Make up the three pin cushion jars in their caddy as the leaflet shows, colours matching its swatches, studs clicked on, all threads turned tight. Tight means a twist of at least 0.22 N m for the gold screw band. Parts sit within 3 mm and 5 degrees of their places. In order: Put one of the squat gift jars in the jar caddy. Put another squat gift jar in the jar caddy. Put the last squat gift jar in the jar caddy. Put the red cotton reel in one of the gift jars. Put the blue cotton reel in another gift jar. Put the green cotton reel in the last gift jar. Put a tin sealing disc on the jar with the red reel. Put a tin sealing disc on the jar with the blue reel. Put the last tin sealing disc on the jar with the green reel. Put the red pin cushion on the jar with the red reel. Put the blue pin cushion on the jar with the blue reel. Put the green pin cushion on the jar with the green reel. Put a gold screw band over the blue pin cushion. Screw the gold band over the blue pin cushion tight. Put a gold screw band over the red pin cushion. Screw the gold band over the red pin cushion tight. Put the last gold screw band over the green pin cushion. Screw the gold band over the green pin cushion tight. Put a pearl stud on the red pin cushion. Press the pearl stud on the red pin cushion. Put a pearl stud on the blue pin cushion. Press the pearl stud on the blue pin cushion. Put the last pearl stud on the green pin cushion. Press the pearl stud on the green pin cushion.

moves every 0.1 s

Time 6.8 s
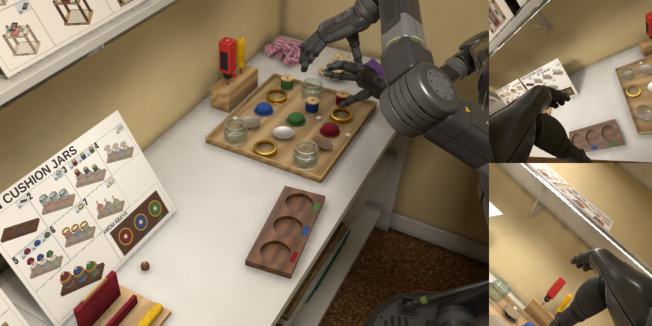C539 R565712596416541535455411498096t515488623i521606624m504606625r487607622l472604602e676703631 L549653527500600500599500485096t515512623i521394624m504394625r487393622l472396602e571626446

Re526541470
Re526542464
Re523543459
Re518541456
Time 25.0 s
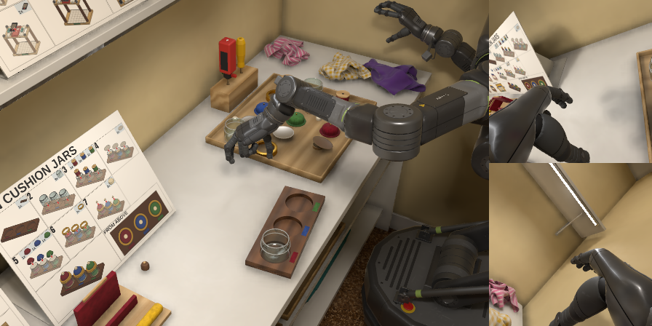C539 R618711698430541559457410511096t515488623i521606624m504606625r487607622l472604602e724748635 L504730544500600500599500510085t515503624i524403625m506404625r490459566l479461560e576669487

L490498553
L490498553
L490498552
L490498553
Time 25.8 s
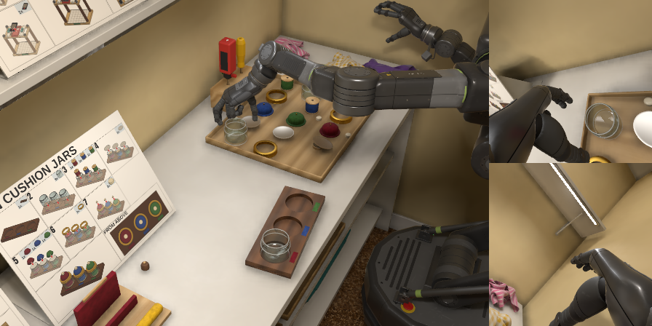C539 R618712698430541559457411511096t515488623i521606624m504606625r487607622l472604602e724748635 L495730589501600500599499510085t515503624i524403625m506404625r490459566l479461560e562669526

L496498526
L498499514
L499499506
hold
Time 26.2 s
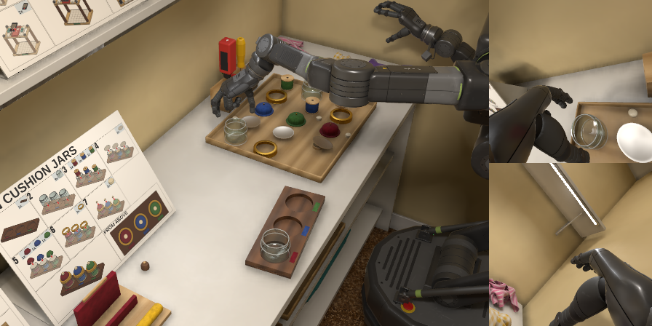C539 R618712698430541559457410511096t515488623i521606624m504606625r487607622l472604602e724748635 L493730597500600500599500510085t515503624i524403625m506404625r490459566l479461560e562669534

hold
hold
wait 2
L501499498
hold
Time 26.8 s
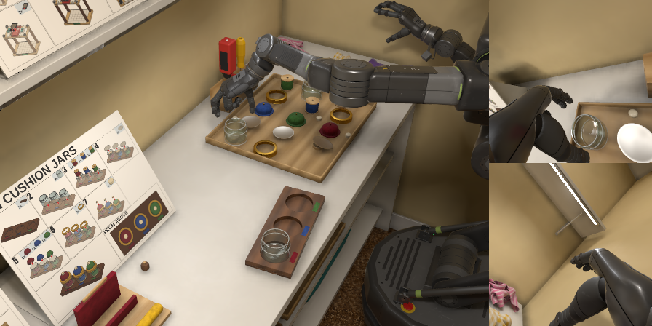C539 R618712698430541559457410511096t515488623i521606624m504606625r487607622l472604602e724748635 L493730597500600500599500510085t515503624i524403625m506404625r490459566l479461560e562669534

hold
hold
L501507500
L501517500
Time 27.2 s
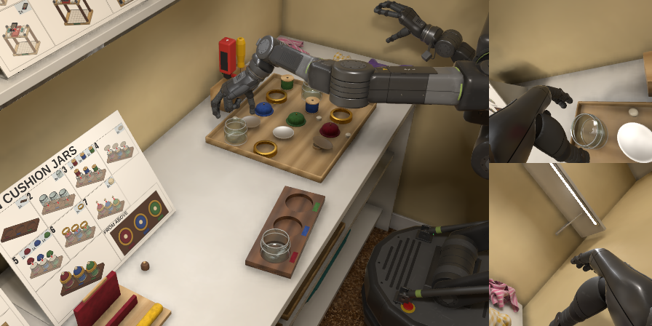C539 R618712698430541559457410511096t515488623i521606624m504606625r487607622l472604602e724748635 L493732596500600500599500510085t515503624i524403625m506404625r490459566l479461560e562670533

L501526500
L501527500
L501524500
L501518500
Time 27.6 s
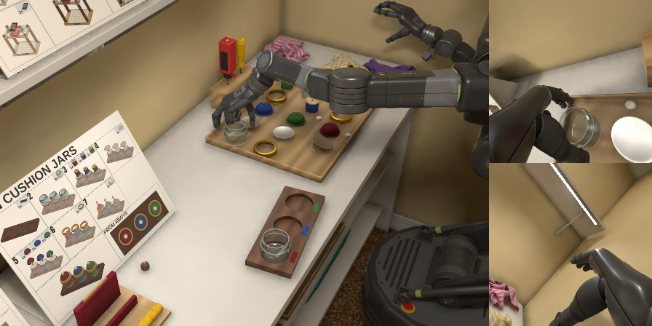C539 R618712698430541559457411511096t515488623i521606624m504606625r487607622l472604602e724748635 L493742596500600500599500510085t515503624i524403625m506404625r490459566l479461560e562675535

L501512500
L501507500
hold
hold
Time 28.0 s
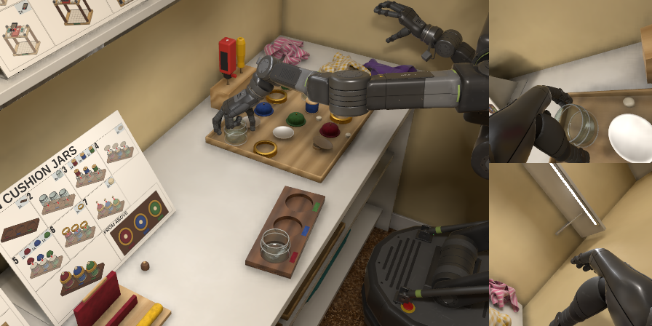C539 R618712698430541559457410511096t515488623i521606624m504606625r487607622l472604602e724748635 L494745596500600500599500510085t515503624i524403625m506404625r490459566l479461560e562677535

L500499500
Lt500495500i500506500m500505500
Lt500489500i500511500m500511500
Lt500489500i500512500m500512500
Lt500489500i500512500m500512500
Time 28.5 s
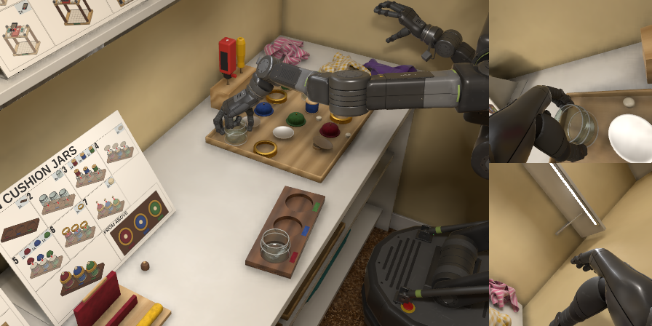C539 R618712698430541559457410511096t515488623i521606624m504606625r487607622l472604602e724748635 L494745596500600500599500510066t515494625i524413625m506413626r490459566l479461560e562677535

Lt500498500i499501500m500501500
Lt501489500i499503500m500503499r500500498l500499498
Lt501479499i499507500m500507498r500500497l501500497
Lt501478498i499509499m500509498r500500497l501499497
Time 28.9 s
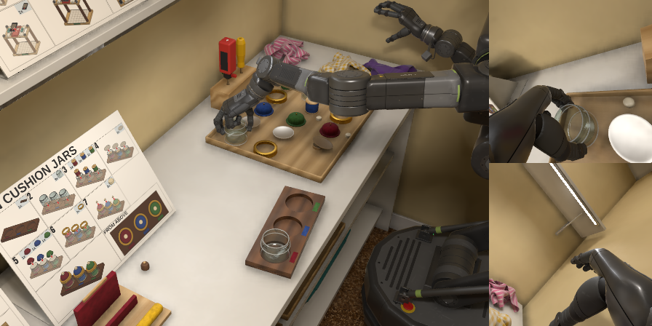C539 R618712698430541559457410511096t515488623i521606624m504606625r487607622l472604602e724748635 L494745596500600500599500510064t515492625i524414626m506414625r490460563l479461557e562677535

Lt501477497i499512499m500512498r500500497l501499497
Lr500500497
Lt501478498r500500497l500500498
Lr500500497l500500498
hold
